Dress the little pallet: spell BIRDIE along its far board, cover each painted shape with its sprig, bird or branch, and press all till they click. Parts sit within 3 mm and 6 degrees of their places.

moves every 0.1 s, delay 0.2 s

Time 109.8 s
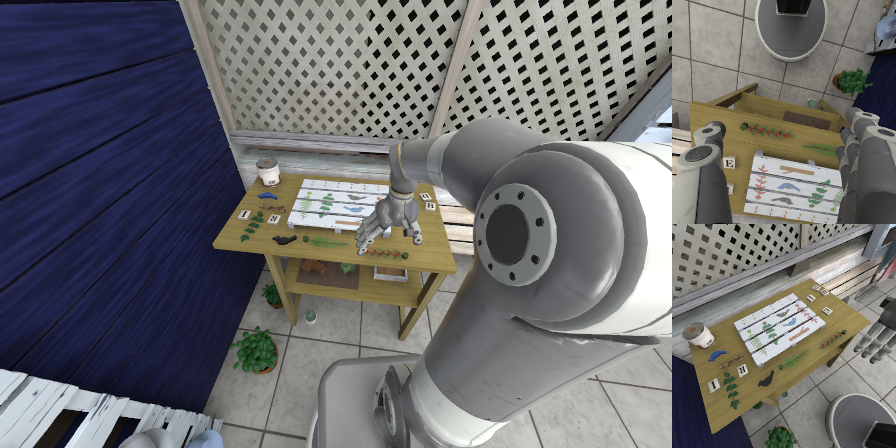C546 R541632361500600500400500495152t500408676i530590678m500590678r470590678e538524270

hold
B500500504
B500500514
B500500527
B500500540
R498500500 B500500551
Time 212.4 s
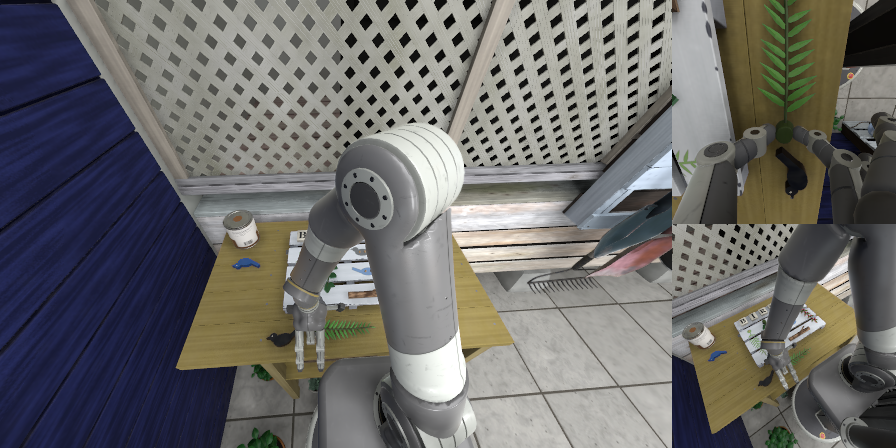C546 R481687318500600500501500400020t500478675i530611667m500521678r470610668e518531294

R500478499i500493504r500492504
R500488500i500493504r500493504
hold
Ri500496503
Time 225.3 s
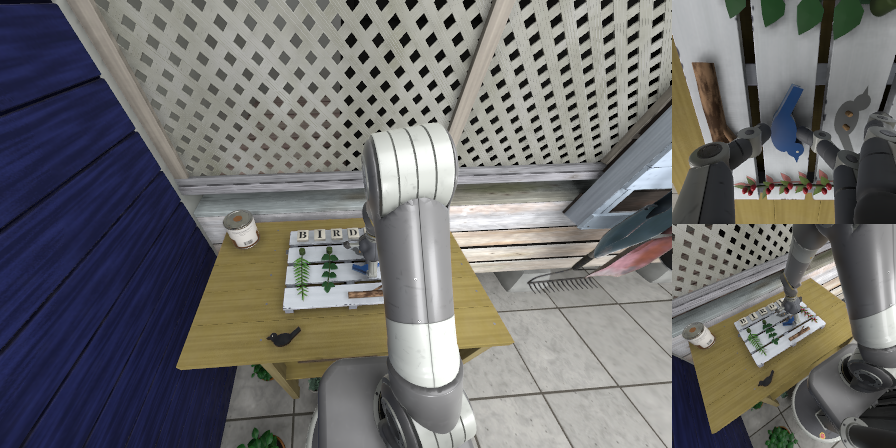C546 R532684372500600500499500600033t500471676i530614666m500527678r470613665e522538310

hold
hold
R500501500t500502500i500503497m500497500r500500501
R500501500500499500500t500501500i500501499m500499500r500500501
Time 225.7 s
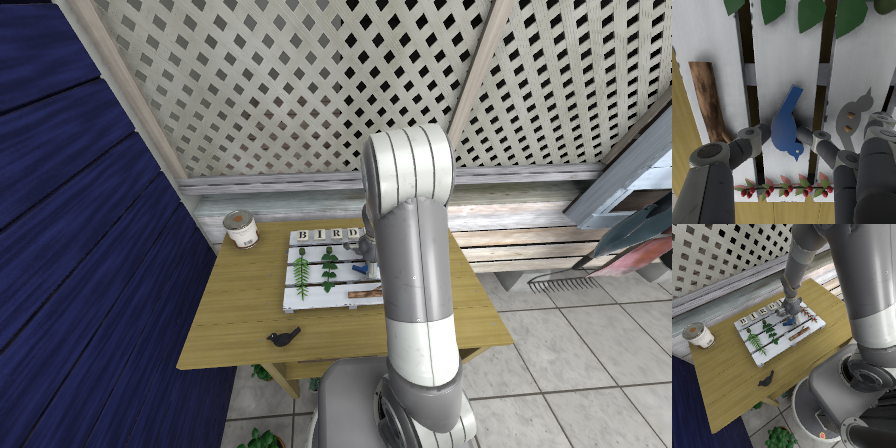C546 R532684372500600500499500600033t500470676i530614666m500526678r470614665e521538310

R500500500t500499500i500501500m500501500r500499500
R500499500t500498500m500502500r500499500
Rt500496500m500504500
R500498500i500501500
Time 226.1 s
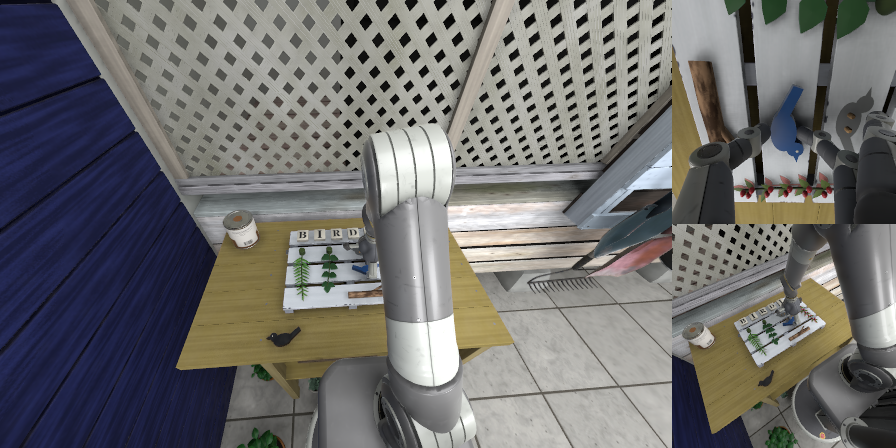C546 R532684372500600500498500600035t500469676i530612667m500528678r470612666e522538310

R500491500i500502499m500503500r500503498
R500485501i500506495m500502500r500507495
R500487508i500508494r500509494
R500493516i500508493r500508494
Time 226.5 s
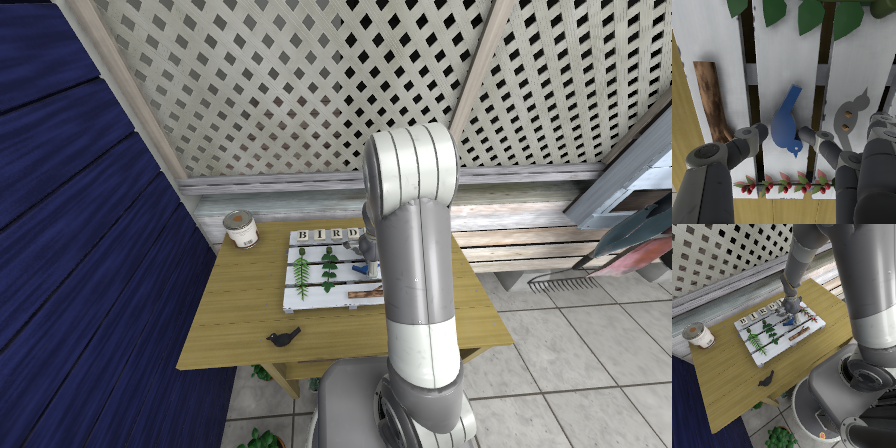C546 R532681372500600500498500600042t500466676i530615665m500531678r470616664e522537308

R500499520i500506495
R500504518i500503497r500502498
R500508510i500504496
R500511503i500503497
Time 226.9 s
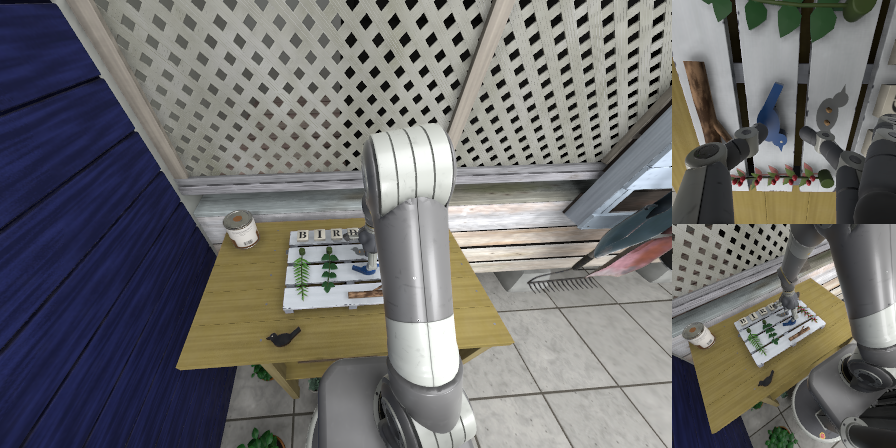C546 R532680379501600499498501600042t500466676i530622660m500532678r470623658e521539312

R500512500i500504496r500501499
R500516500
R500516500t500499501
R500515501
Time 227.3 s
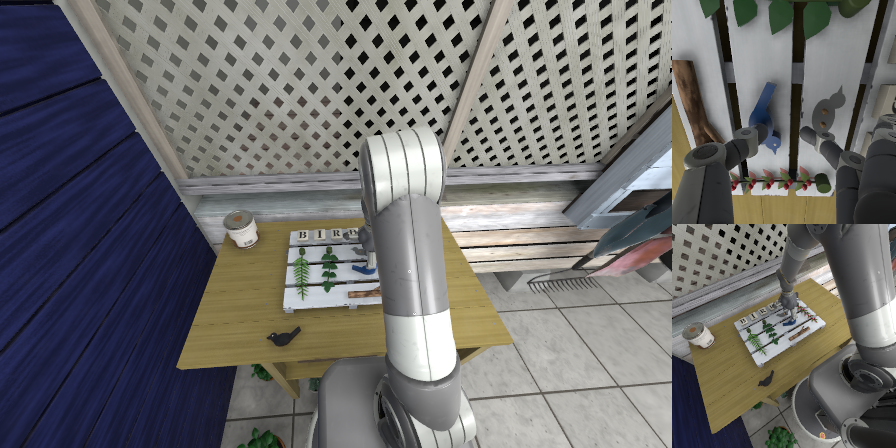C545 R532682381500600498498502600042t500467674i530621660m500532678r470624657e521541316

Rt500498503
hold
R500511500
R500499500t500498503
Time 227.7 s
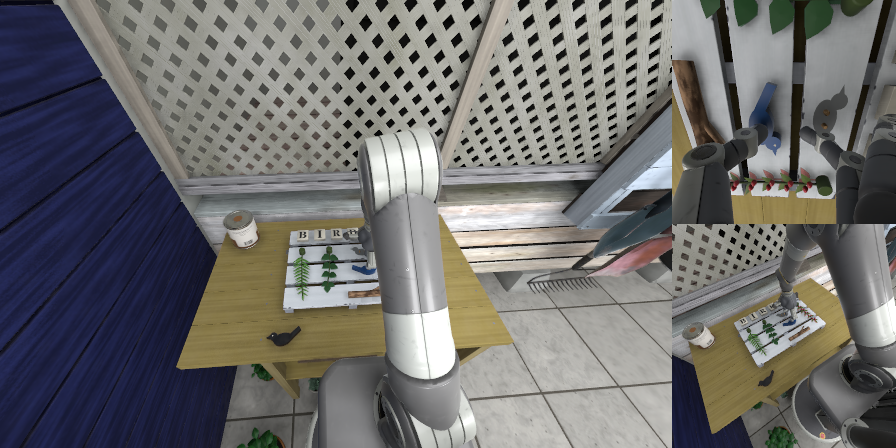C545 R532682381500600496498504600042t500466674i530621660m500532678r470624657e521542316

R500485499504499500500t500496503i500503497m500503500
R495481494503493501500
R487486487502483501500t500499500m500502500
R476495478501470500500t500500499
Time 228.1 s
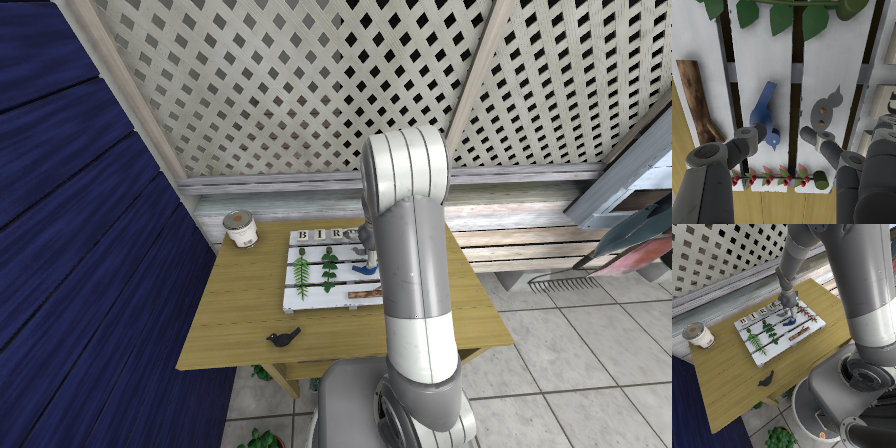C546 R531677379500600499494501600047t500463677i530621660m500534678r470625657e522538310

R467499471501458500500i500503497
R463499466500451500500t500500499
R461499463500449500500
R460500464500449500500i500503497
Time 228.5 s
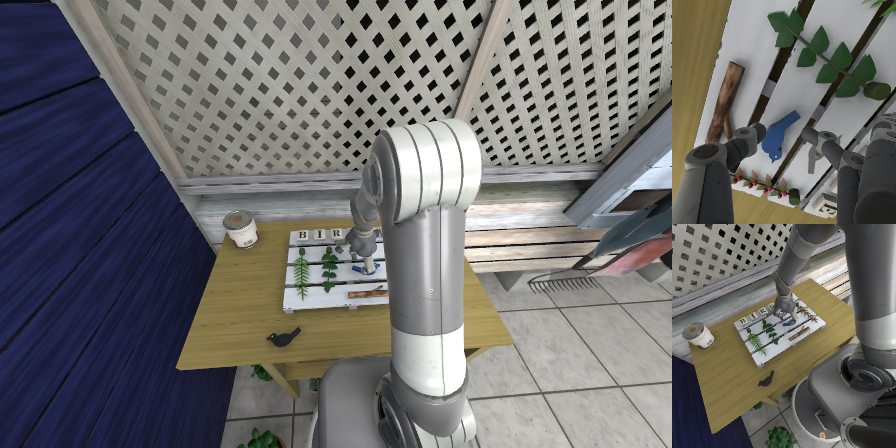C546 R518676367500600500438500578047t500464676i530620661m500534678r470625657e524533301

R460501464499449500500
R461500464499449500500i500503497
R461500464499449500500i500503497
R461500464499449501500i500503497e494496487
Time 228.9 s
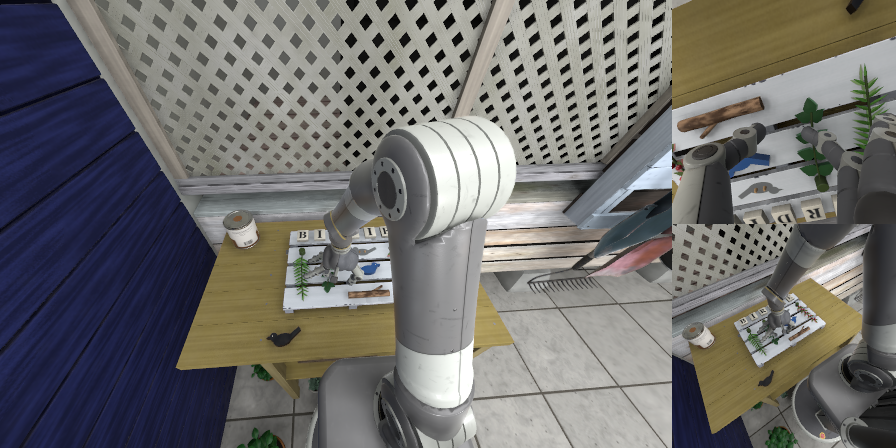C546 R500676351501600500400501509047t500464676i530618663m500534678r470625657e524530293

R460500464499449501500i500503497
R460500464500449501500i500504496
R461500464500449500500
R461500464499449500500i500506495
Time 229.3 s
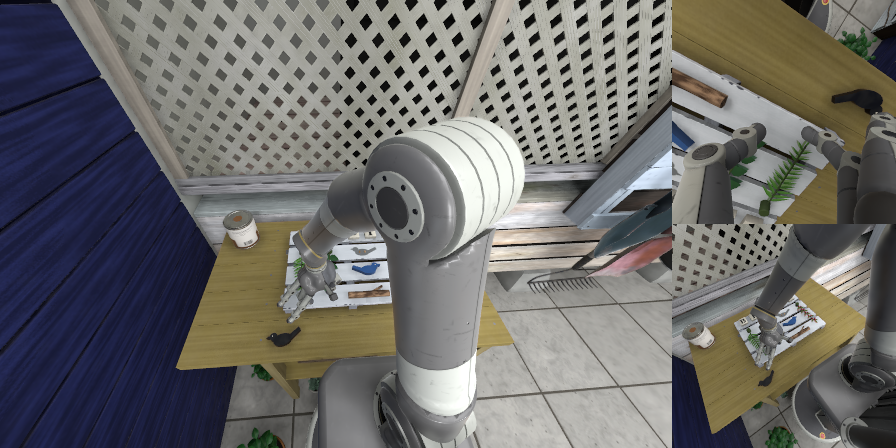C546 R480676332500600501432501427047t500464676i530615665m500534678r470625657e521529288

R461502464499450501500
R462509465499451501500
R465515468499454500500i500505496
R473520477499466501500i500505496
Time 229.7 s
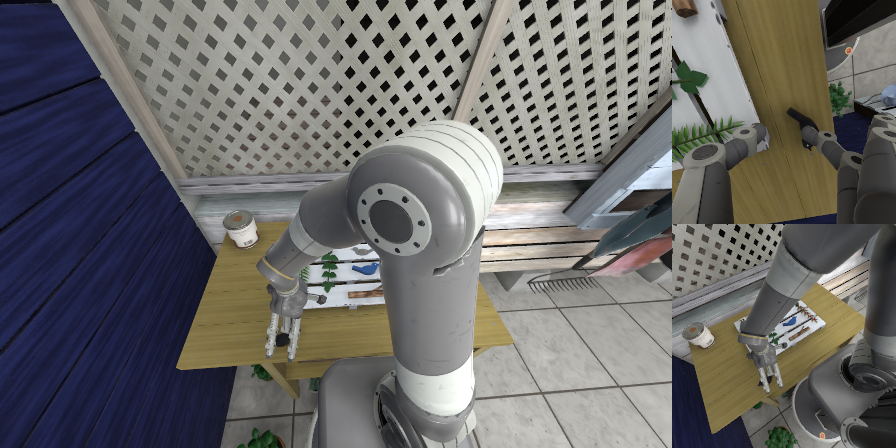C545 R462678316501600500504500400047t500464676i530618663m500534678r470625657e516530288

R483521485499479501500i500505496
R493513492500491501500i500504496
R499504498i500503497
hold
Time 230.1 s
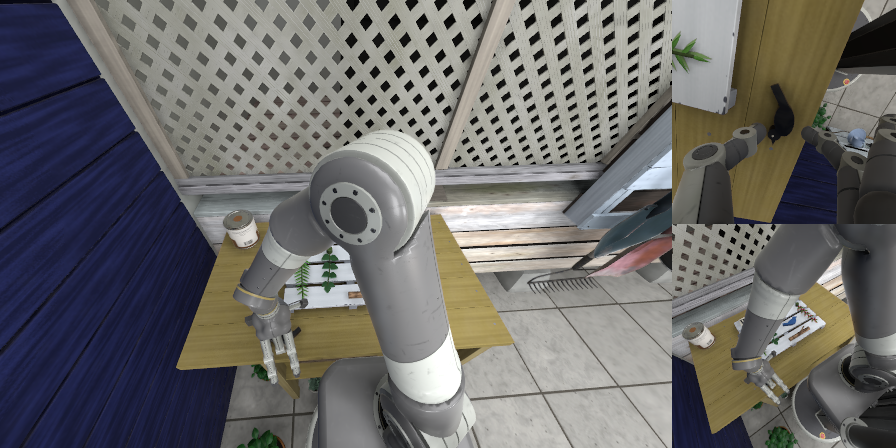C546 R456685310501600500531500405047t500464676i530622659m500534678r470625657e508534294

hold
hold
hold
R500508500
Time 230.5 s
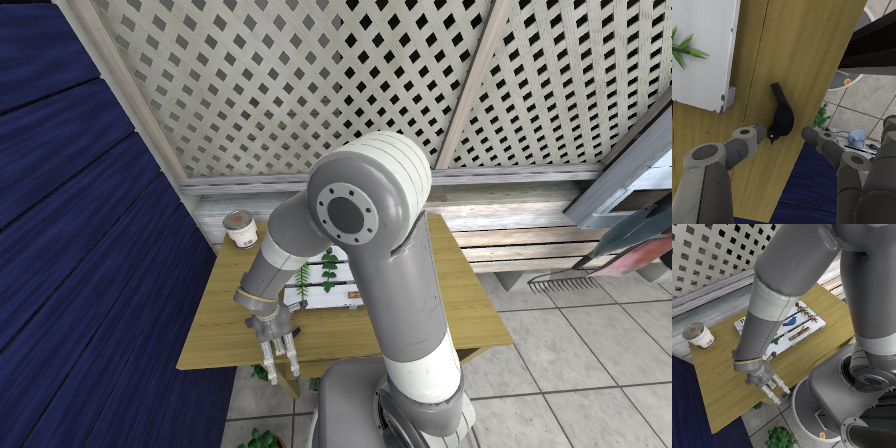C546 R456685311500600500531500405047t500464676i530624657m500534678r470625657e509534294

R499516500
R499519501
R499518500t500505500m500495500
R501514499t500512500m500488500
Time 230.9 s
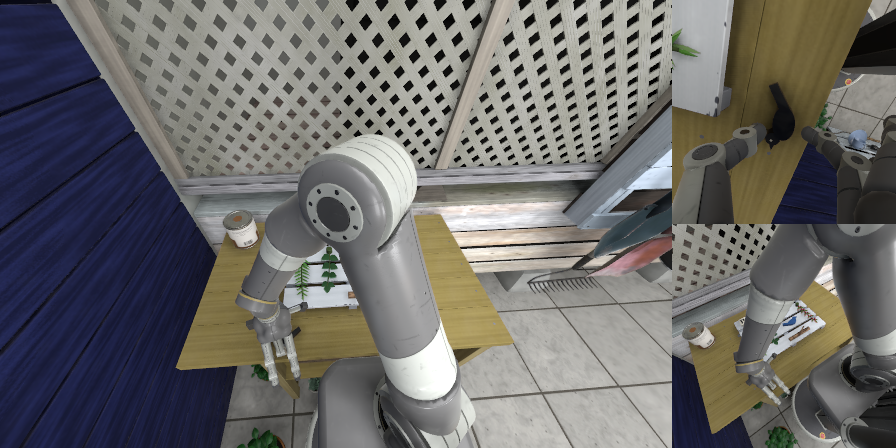C546 R456691311500600500531500405047t500464676i530624657m500534678r470625657e505537297

R501509500t500503499i500498502m500496499r500498502
Rt500503500i500501500m500497500r500500499
R500501500t500502499m500497499r500500499
Rt500504499i500497502m500494499r500497502
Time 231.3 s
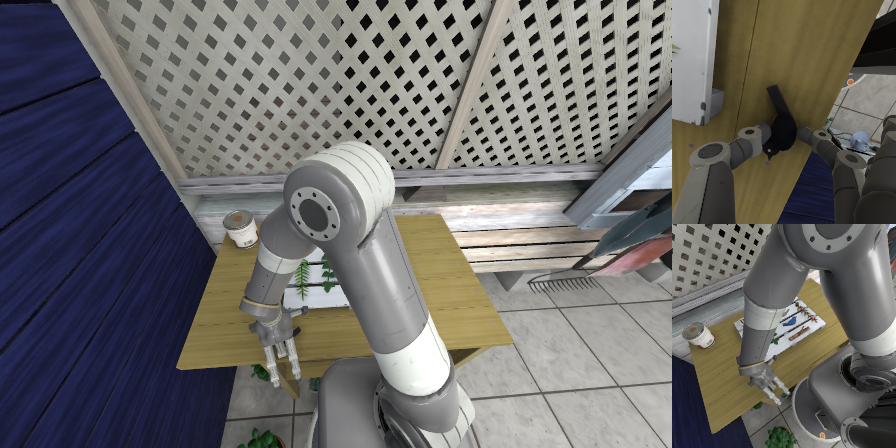C546 R456695311500600500531500405035t500469676i530624658m500528678r470624658e501539299

Ri500496504r500496503
R500499500i500496503m500496499r500497503
R500497500i500499501r500497503
R500491500r500497503
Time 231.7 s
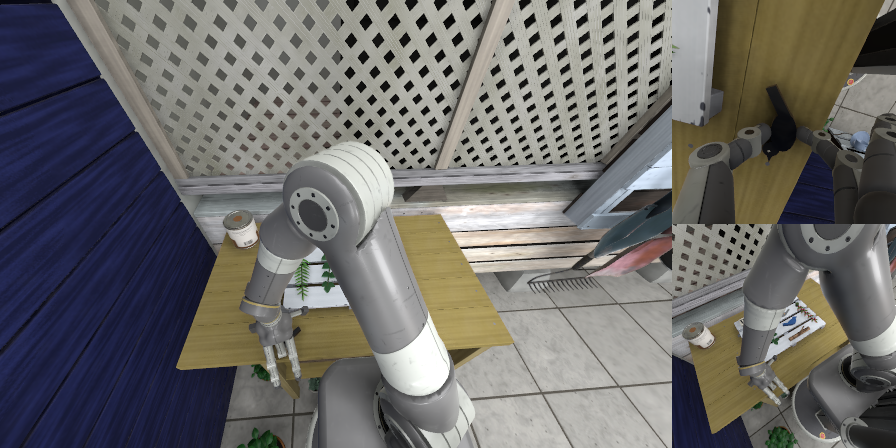C546 R456695311500600500531500405033t500470676i530617663m500526678r470620660e501539299

R500486500r500495504
R501482500i500501499r500494505
R501481500
R500487500
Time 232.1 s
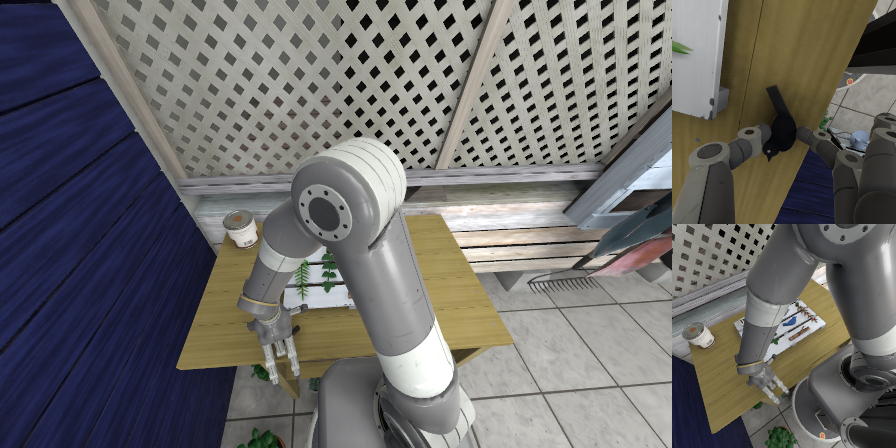C546 R456688311500600500531500405033t500470676i530618663m500526678r470615664e505536296

Ri500499501r500498501
hold
hold
R503490503500507500500i500500499e505495492
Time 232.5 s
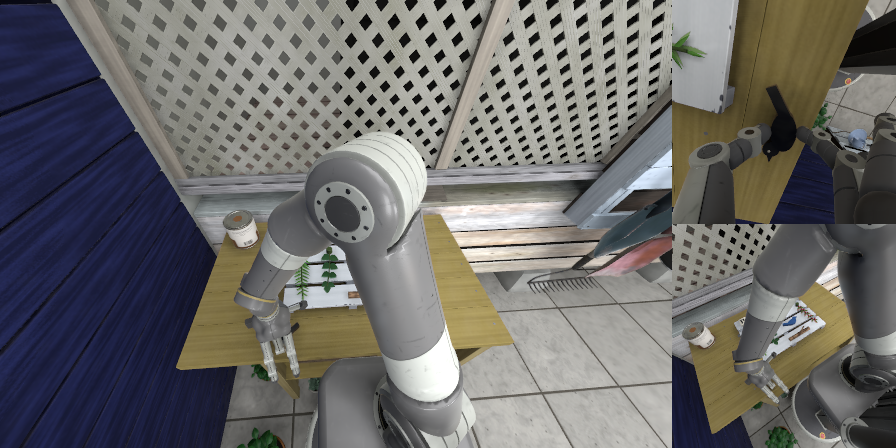C546 R456686311500600500531500405033t500470676i530618663m500526678r470613666e508534295

R507479508500516500500e513490484
R512472514500529500500
R517472519500542500500
R519482522500548500500
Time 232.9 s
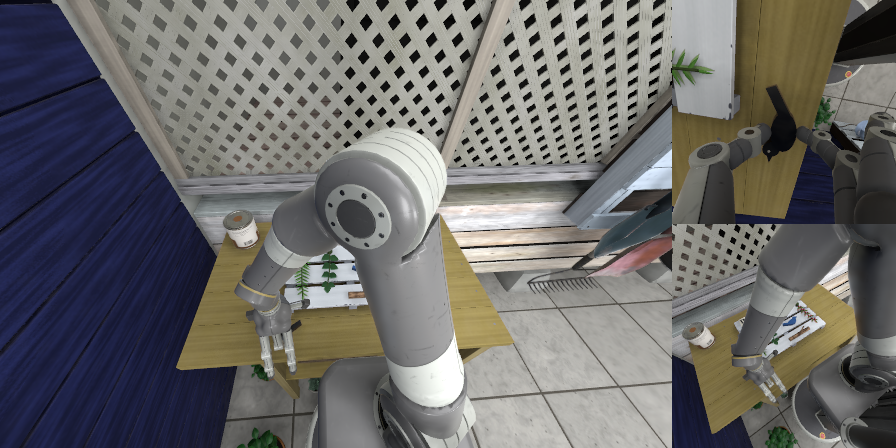C546 R460677315500600500497500400033t500470676i530613667m500526678r470613666e513531289

R519494522499550499500
R519500523499550499500
R519501524500550499500
R520500523501550499500
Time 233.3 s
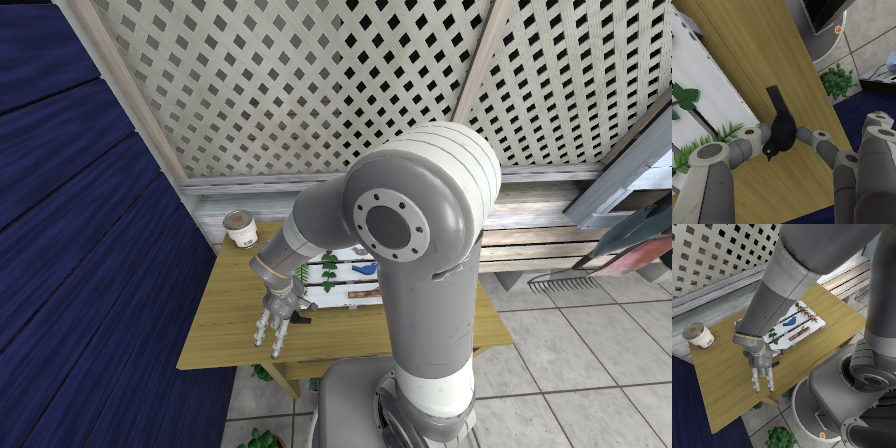C546 R467674324500600499434499425033t500470676i530612667m500526678r470613666e517529286

R520499522501550500500
R519500522500551500500
R519500523500551499500
R520500523500550499500
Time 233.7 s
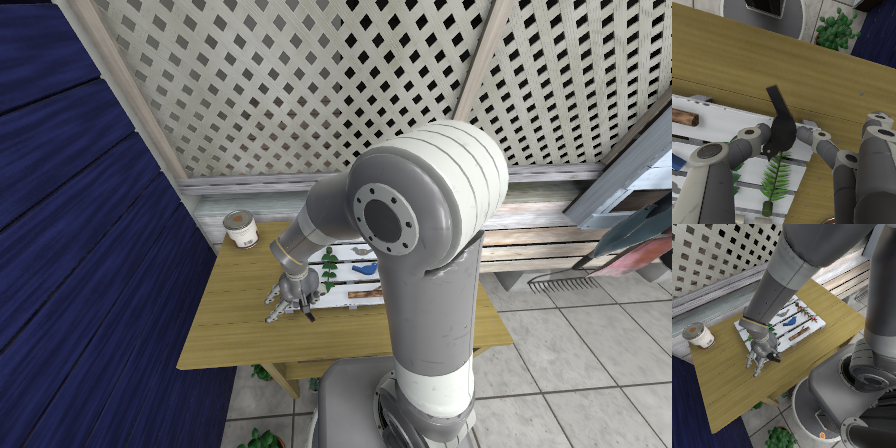C546 R477674336500600499400500504033t500470676i530612667m500526678r470613666e518529287

R520500523501550500500
R519500523501550500500
R519500522500550499500e493503504
R519500522500550499500
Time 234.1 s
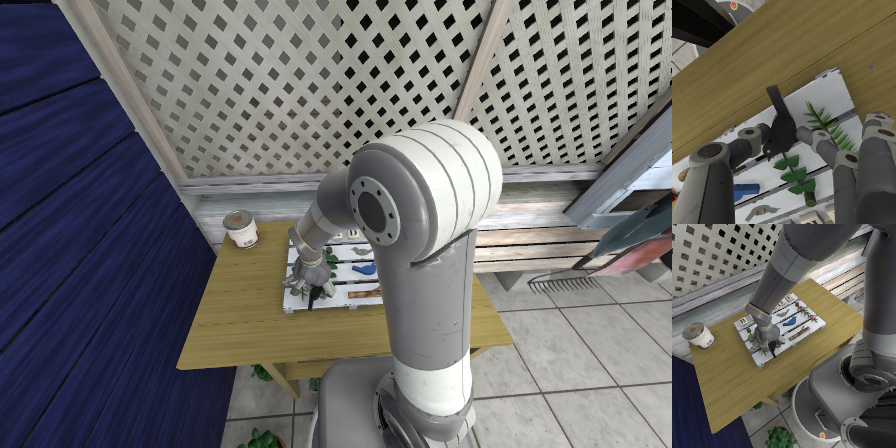C546 R486674346500600500433500574033t500470676i530612667m500526678r470613666e517530289

R519500523501550500500
R520500523501550500500
R520500522500550500500
R519500522500550499500
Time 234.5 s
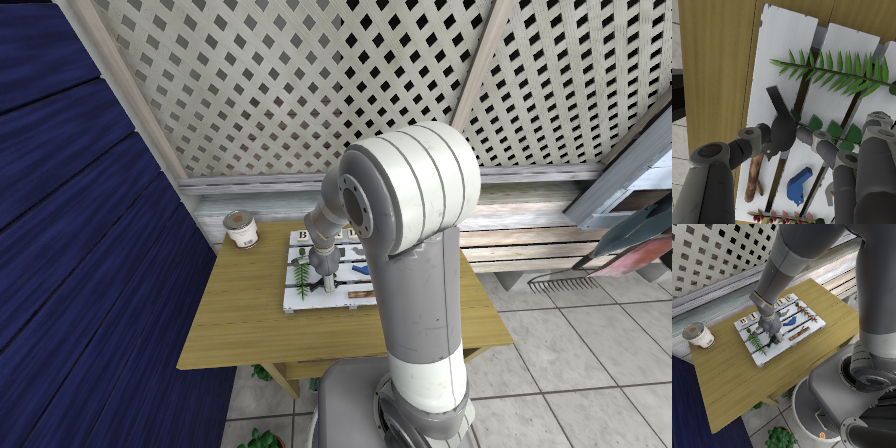C546 R494674356500600500505500600033t500470676i530612667m500526678r470613666e514531292

R519500523500550499500
R519500523501551500500
R520500522501551500500
R520499522500550499500
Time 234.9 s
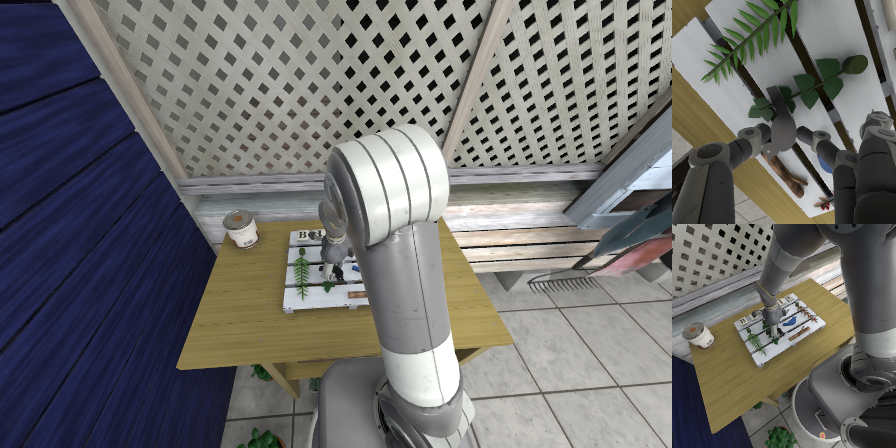C546 R502674365500600499568501573033t500470676i530612667m500526678r470613666e511534297

R519500523500550499500e483511512
R519501523501550500500e482512512
R519500523501550500500
R520500522500550499500
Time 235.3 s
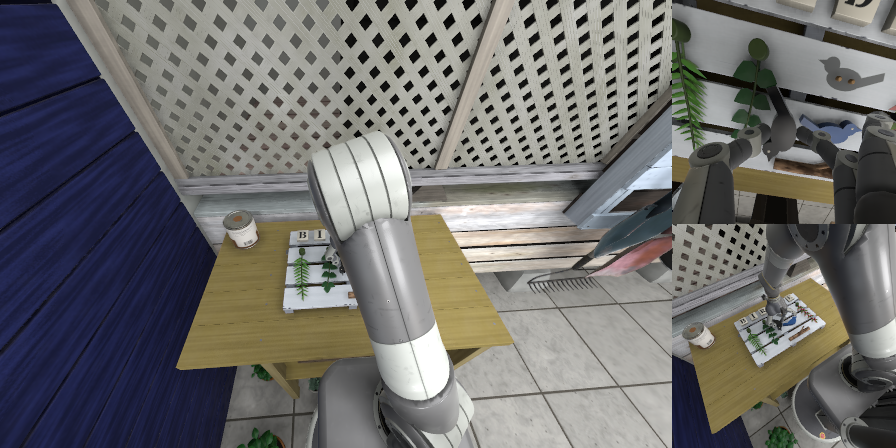C546 R512674376500600499600500493033t500470676i530612667m500526678r470613666e504539302

R520500523500550499500
R519500523501550499500
R519500522501550500500
R519503522501548500500
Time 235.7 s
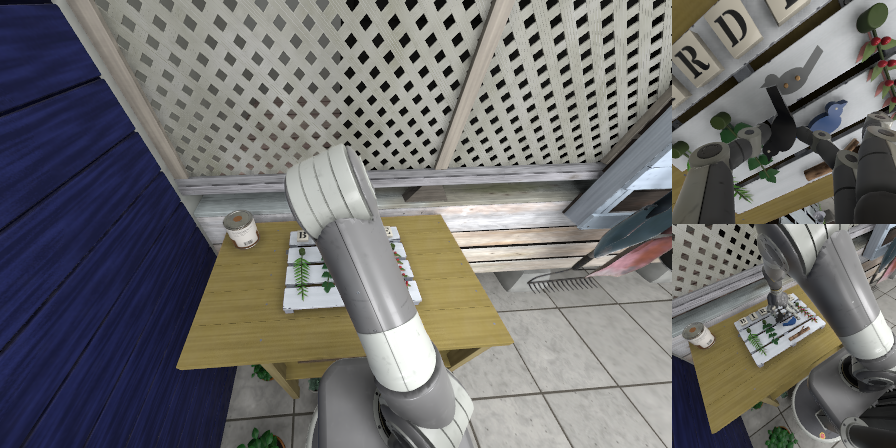C546 R520674385500600499572499431033t500470676i530612667m500526678r470613666e497547309

R518507521501544499500
R513513515500533499500
R508517509500521500500
R504516504501510500500
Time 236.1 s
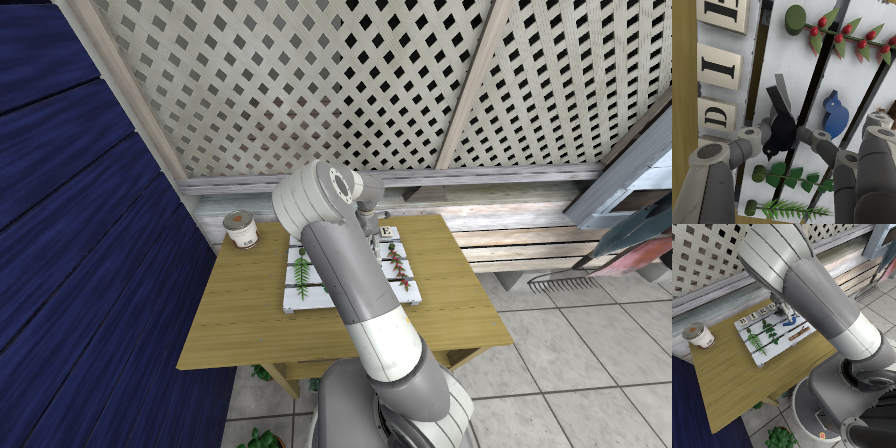C546 R527677394500600499515499401033t500470676i530612667m500526678r470613666e490558318

R502513501
R500510499
R500509499
hold
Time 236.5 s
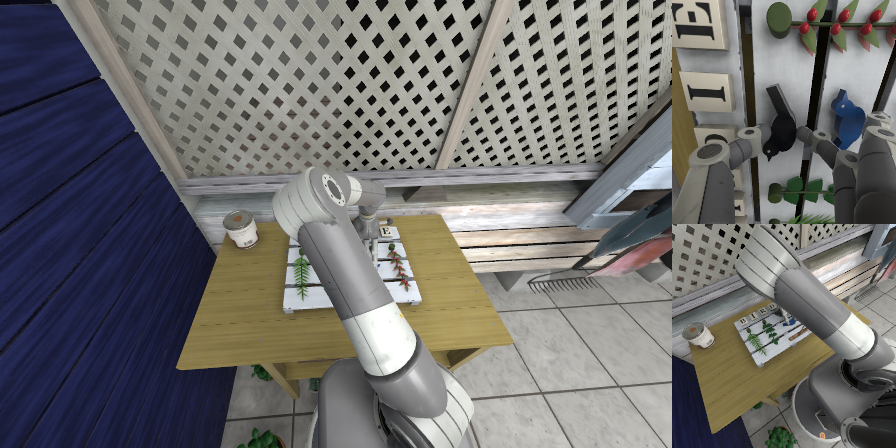C546 R528684395500600500506500400033t500470676i530612667m500526678r470613666e489562321

hold
hold
hold
R500501500t500501500i500503498m500498500
Rt500499500i500501500m500499500
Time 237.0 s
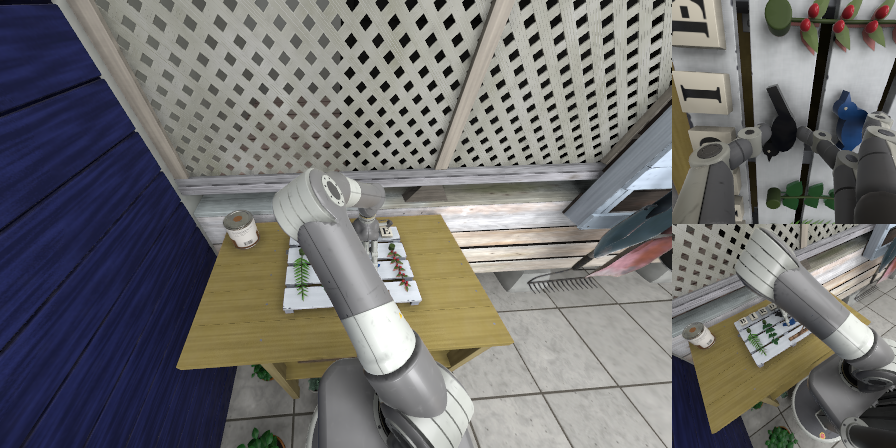C546 R528685395500600500506500400033t500471675i530612667m500527678r470613666e489562322

Rt500498500m500502500
Rt500497500m500503500
R500499500t500496500i500498501m500504500
R500497500t500498500i500497503
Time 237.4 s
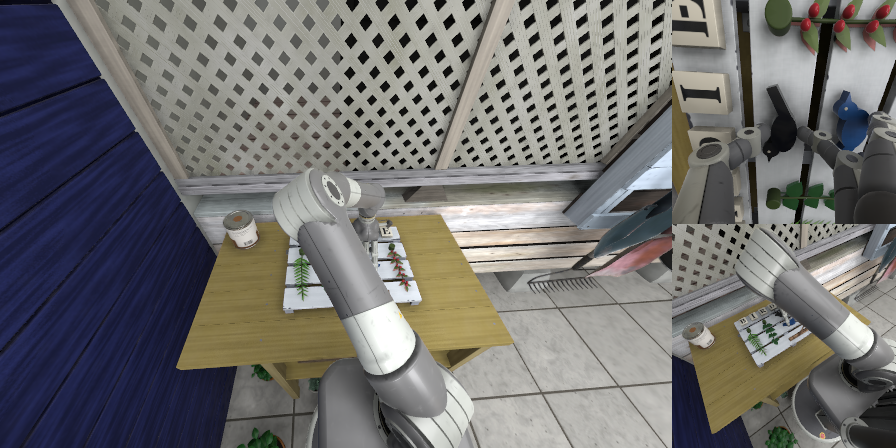C546 R528685395500600500506500400036t500469676i530613667m500528678r470613666e489563322

R500491500
R500486499i500502499r500503498
R500487492t500499500i500510493m500501500r500507495
R501492484i500511491r500509493
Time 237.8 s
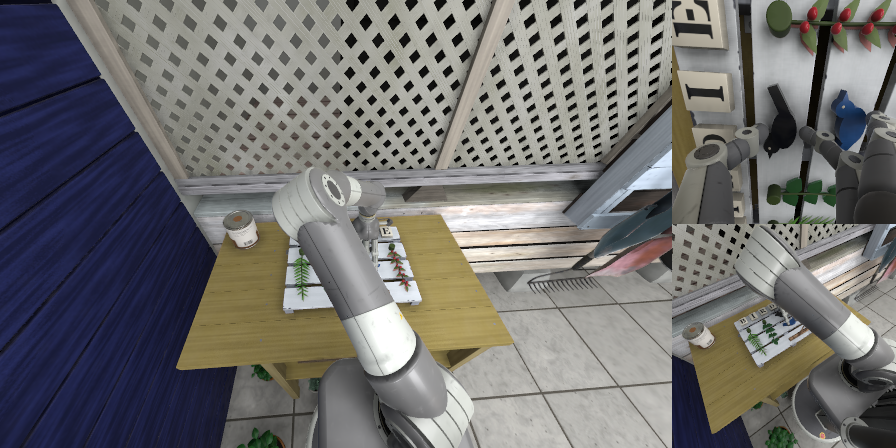C546 R528681395500600500506500400041t500467676i530611668m500531678r470613666e489561320

R501498481i500507494r500508494
R501503482i500505496r500506495
R501508489i500505496
R500511497
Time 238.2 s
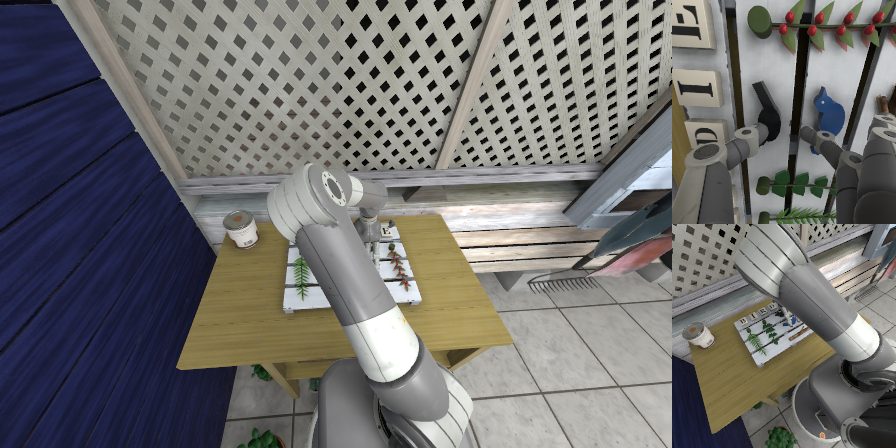C546 R529681387500600500506500400042t500466676i530619662m500532678r470624658e489556315

R500513500i500505495r500502498
R500517499
R500517498t500497502r500504496
Rt500496503i500505496
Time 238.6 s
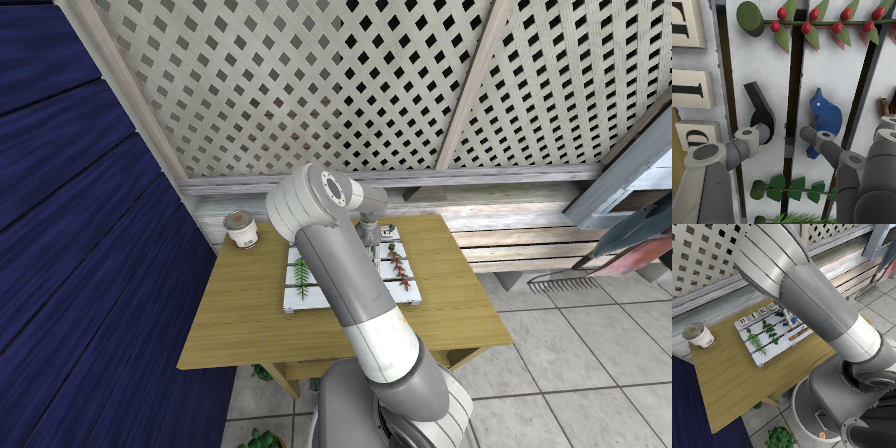C545 R529682388500600503506503400040t500469674i530621660m500532678r470622660e489556316

Rt500495504i500505496
Rt500494504
R500512498t500493504i500502498r500504496
R500502500t500493504
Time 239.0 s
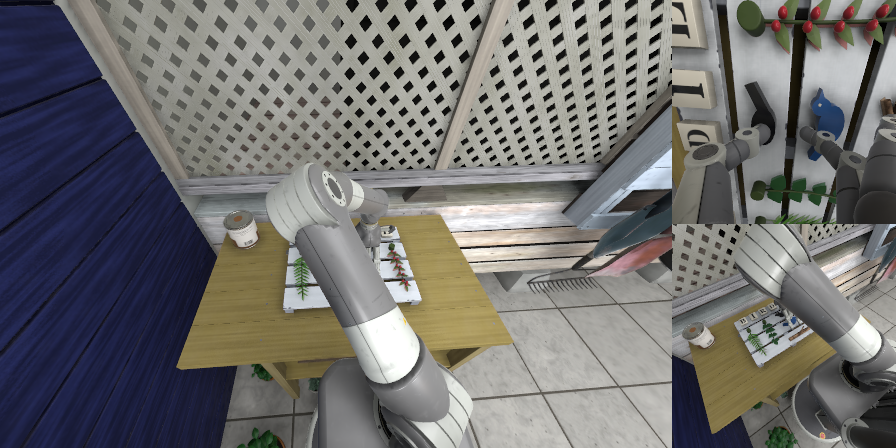C545 R529682388500600505506505400040t500469674i530624657m500532678r470622660e489556316

R499490502t500488504m500504500
R499476499t500479502m500513500
R498465490t500478499m500520500
R497461479t500478498m500525500
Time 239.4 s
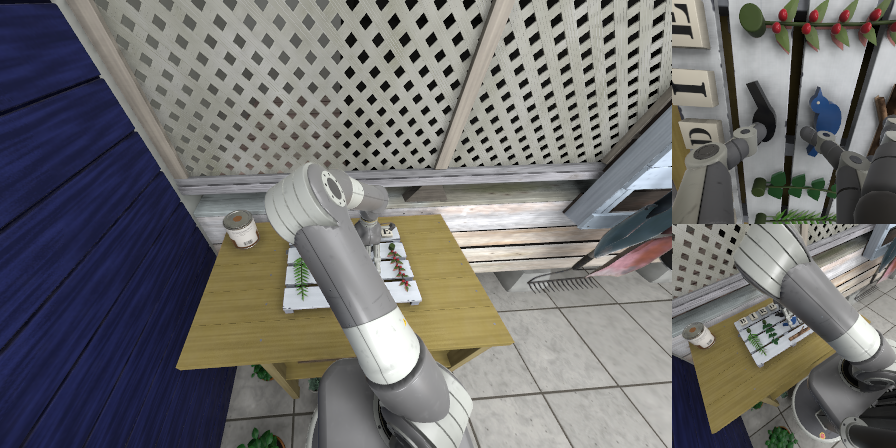C546 R528677386500600501506501400054t500459678i530624657m500536678r470622660e490554312

R495461473
R494461469t500492499
R494461467
R495464469
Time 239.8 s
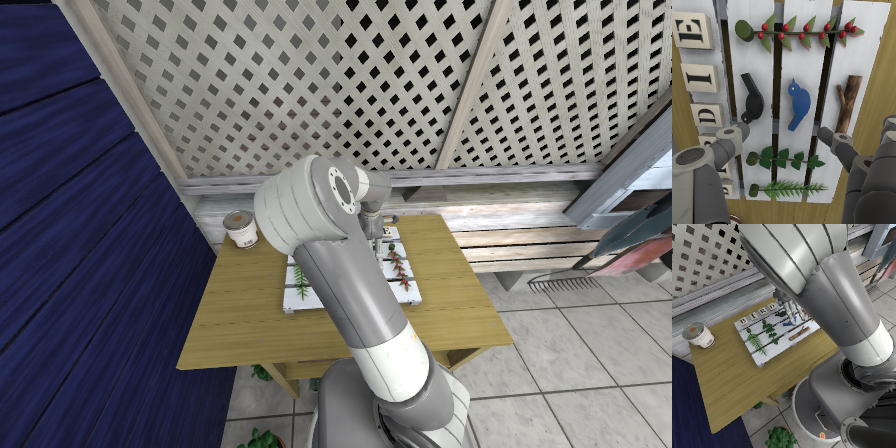C546 R526657374500600501506501400098t500438676i530624657m500560679r470622660e493542296

R495468472
R496475478
R497483485
R498491492
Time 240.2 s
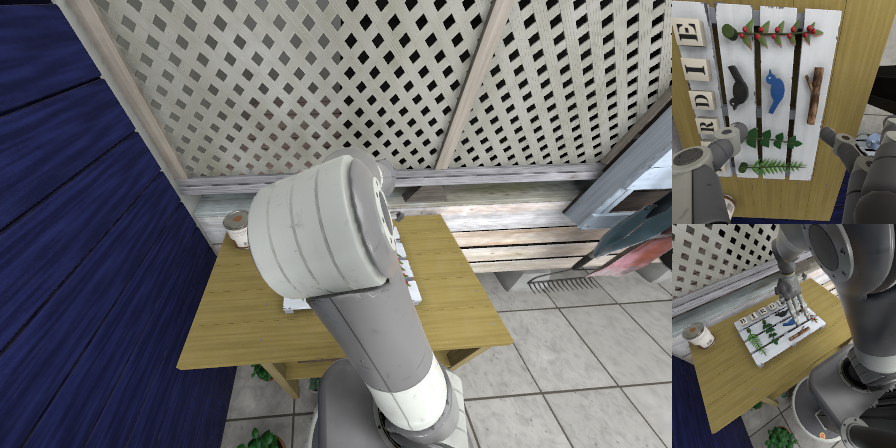C545 R524644363500600501506501400099t500438676i530624657m500560678r470622660e499533278

hold
hold
hold
hold
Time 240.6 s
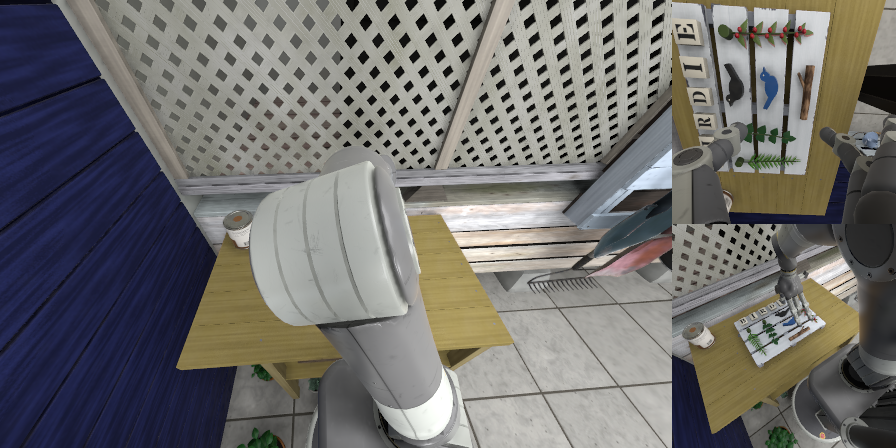C546 R524643362500600500506500400099t500438676i530624657m500560678r470622660e500532275

hold
hold
hold
hold
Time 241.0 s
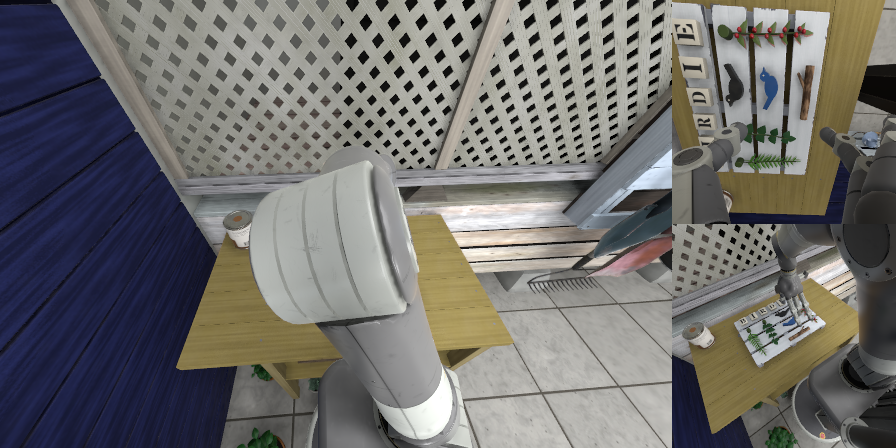C546 R524643362500600500506500400099t500438676i530624657m500560678r470622660e500532275

hold
hold
hold
hold
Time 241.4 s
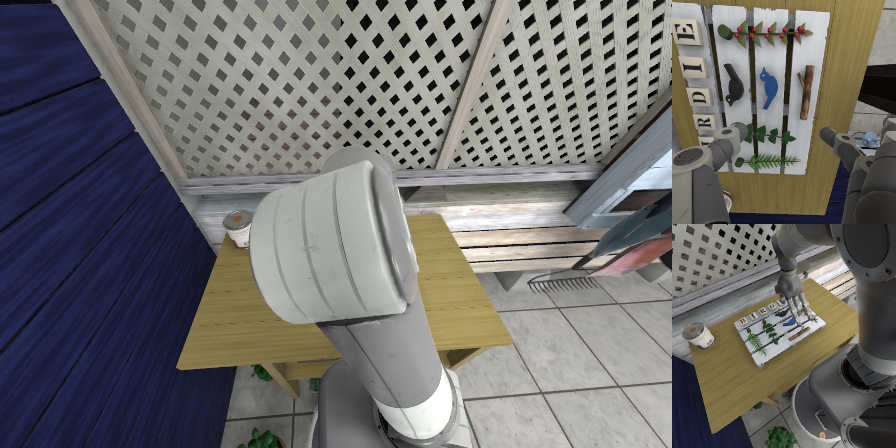C546 R524643362500600500506500400099t500438676i530624657m500560678r470622660e500532275

done
